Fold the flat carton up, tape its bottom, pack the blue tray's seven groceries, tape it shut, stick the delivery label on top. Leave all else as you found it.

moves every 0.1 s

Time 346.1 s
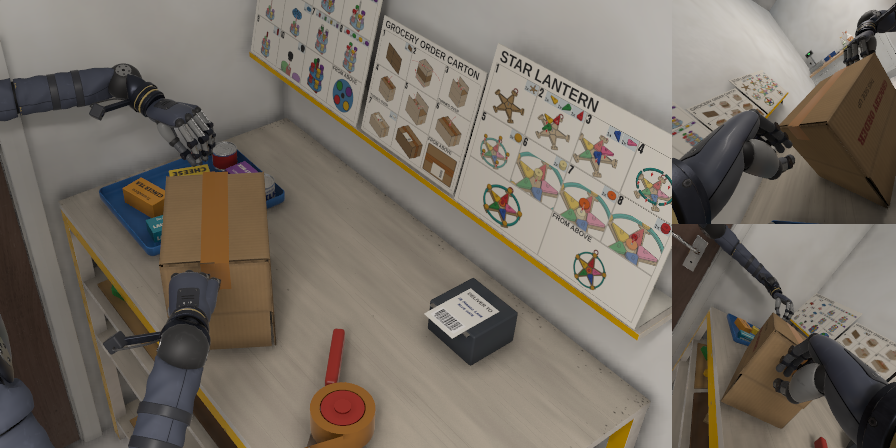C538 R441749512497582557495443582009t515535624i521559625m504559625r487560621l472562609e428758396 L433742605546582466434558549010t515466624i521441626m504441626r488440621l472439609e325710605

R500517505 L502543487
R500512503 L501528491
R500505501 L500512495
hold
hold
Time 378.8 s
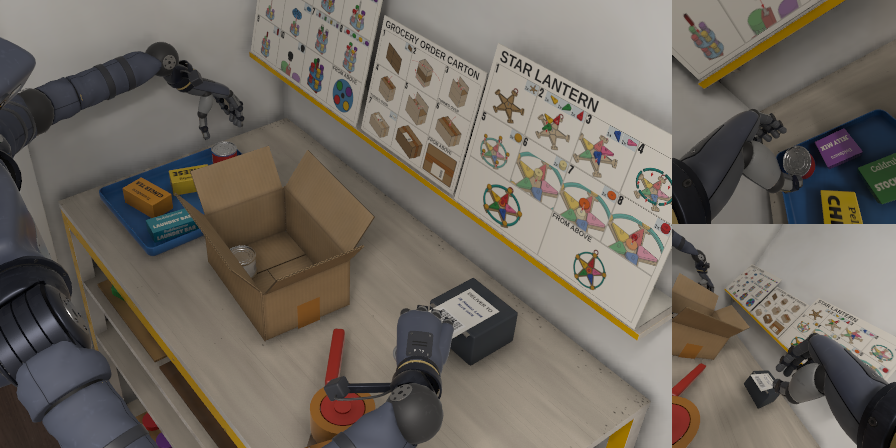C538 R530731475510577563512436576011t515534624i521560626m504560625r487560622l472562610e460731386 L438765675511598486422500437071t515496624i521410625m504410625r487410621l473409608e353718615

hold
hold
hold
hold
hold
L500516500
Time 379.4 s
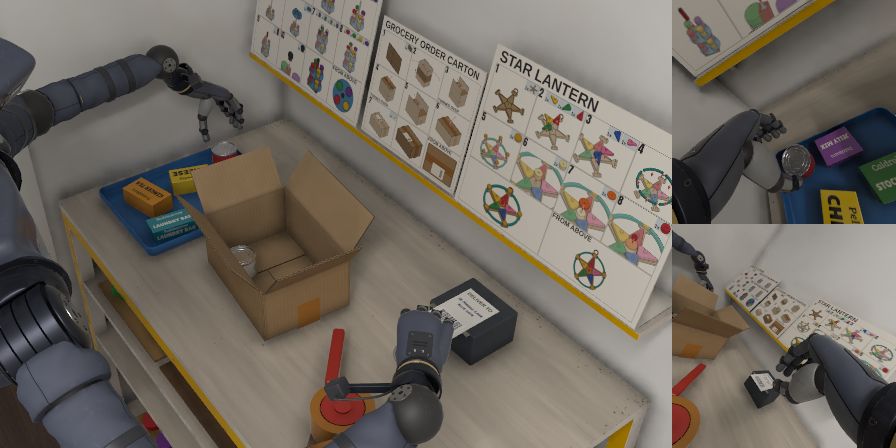C538 R530731475510577563512436576011t515534624i521560626m504560625r487560622l472562610e460731386 L438766675511598487422500437071t515496624i521410625m504410625r487410621l473409608e353719614

L500531500
L501534499
L500526500
L500515500
hold
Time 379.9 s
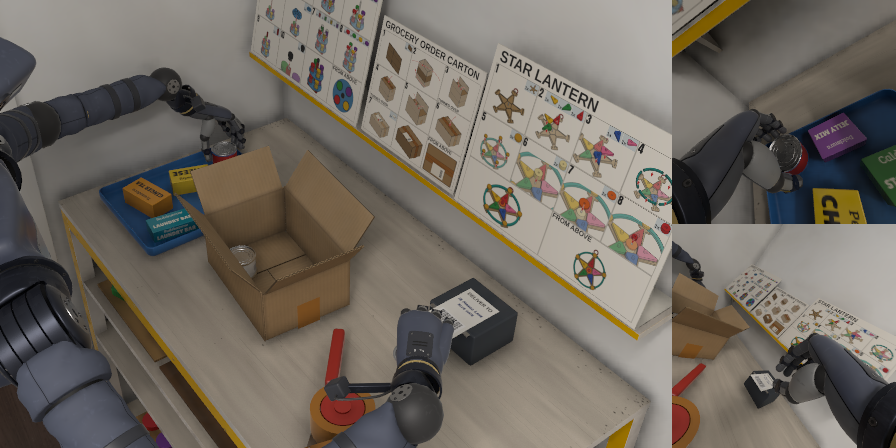C538 R530731475510577563512436576011t515534624i521560626m504560625r487560622l472562610e460731386 L438780675511598487422500437071t515496624i521410625m504410625r487410621l473409608e356724612

L500499500500500500500
Lt500495500i500504500m500504500r500505500l500504501
L500500500t500494500i500505500m500505500l500505501
Li500505500m500505500r500505500l500505500
Lt500495500i500505500m500505500r500505500l499500499
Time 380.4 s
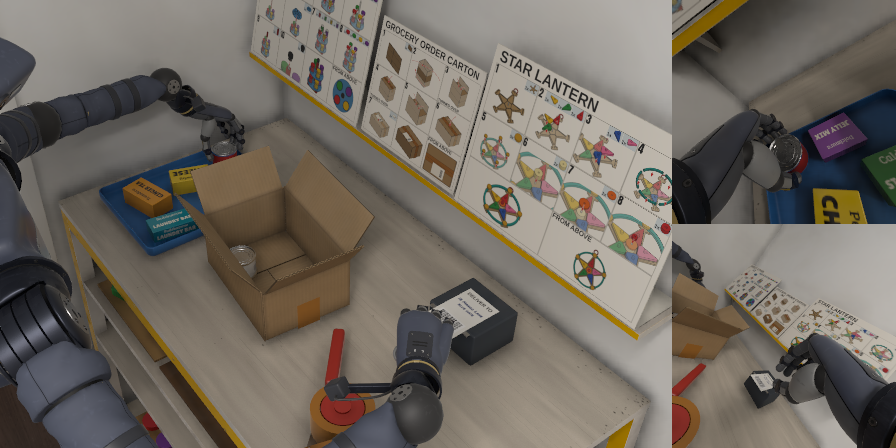C538 R530731475510577563512436576011t515534624i521560626m504560625r487560622l472562610e460731386 L438780675511598487422500437062t515491624i521415625m504415625r487414621l473416611e356724612

Lt500495500i500505500m500505500r500505500l499498499
Li500505500m500505500r500505500l499497498
Lt500496500i500505500m500505500r500505500l499497498
Lt500501500i500505500m500500499r500505500l499496498
Lt501490499m500502499r500504500l499504498
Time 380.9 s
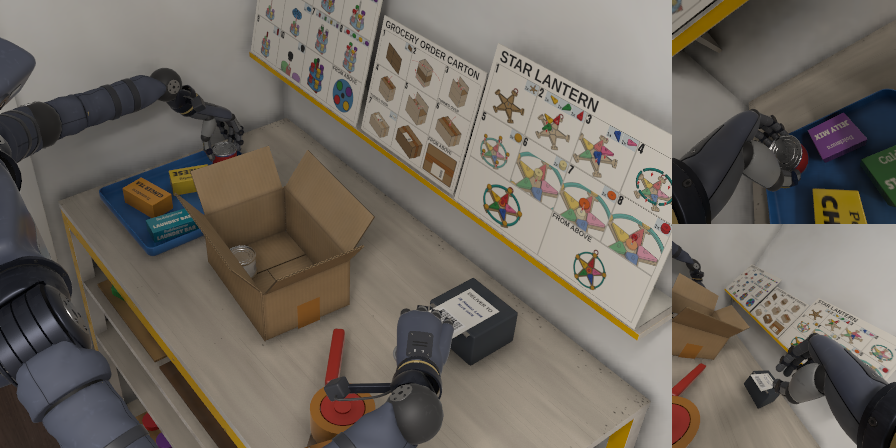C538 R530731475510577563512436576011t515534624i521560626m504560625r487560622l472562610e460731386 L438780675511598487422500437054t515489624i521420625m504419625r487422621l474418611e356724612

Lt501478497i500509499m500505499
Lt502469494i500513498m500508499
Li499514498
Lt502471494i499517497m501511498r500503500l500502500
Lt502472494i499518497
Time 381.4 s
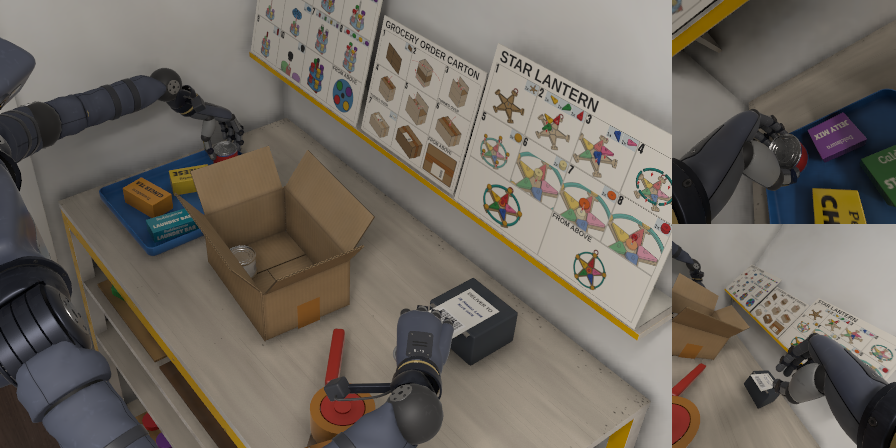C538 R530731475510577563512436576011t515534624i521560626m504560625r487560622l472562610e460731386 L438780675511598487422500437051t515485624i521420626m504419625r487424621l473422609e356724612

hold
L500498500
L500486500e496491504
L500470500500501500500
L500453498500503500500
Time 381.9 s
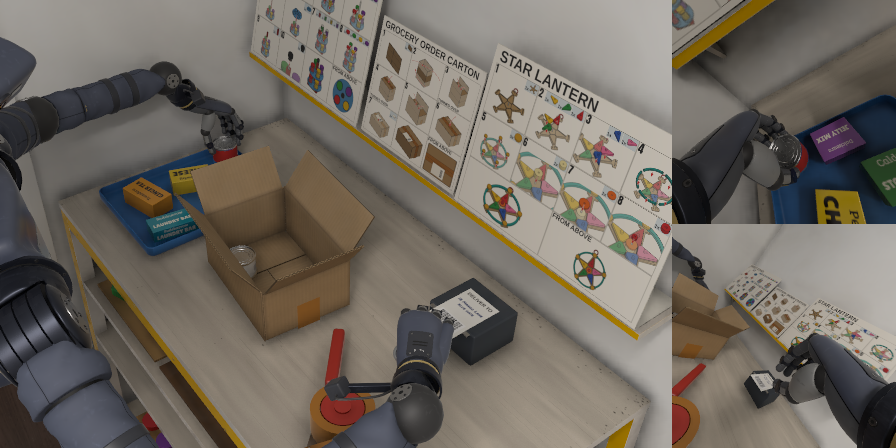C538 R530731475510577563512436576011t515534624i521560626m504560625r487560622l472562610e460731386 L438774675511598487422500438051t515485624i521420625m504419625r487426621l473424609e354721614

L501442495500507500500
L501437494500511500500
L502438492500514500500
L504439490500516500500
L505440486499517500500
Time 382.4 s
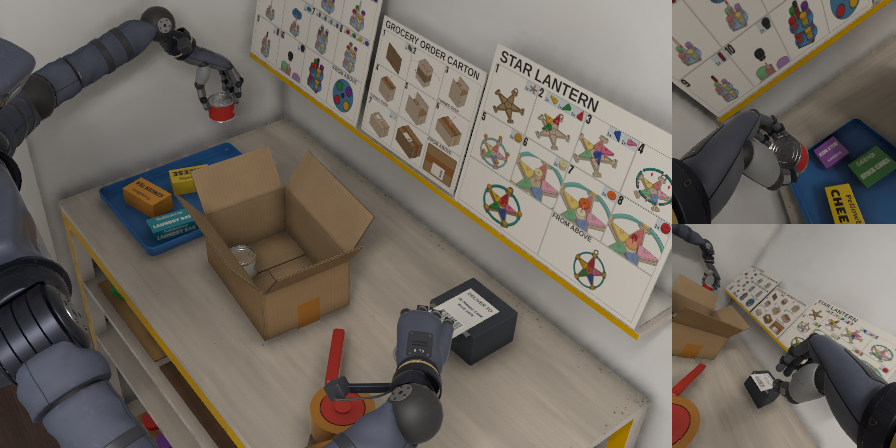C538 R530731475510577563512436576011t515534624i521560626m504560625r487560622l472562610e460731386 L439742671508599485411500455051t515485624i521420625m504419625r487427621l473424609e356710617

L506443479499518500500
L508447471500519500500
L511457460500520500500
L513468452500521500500e508492501
L515481446500521500500e505498500
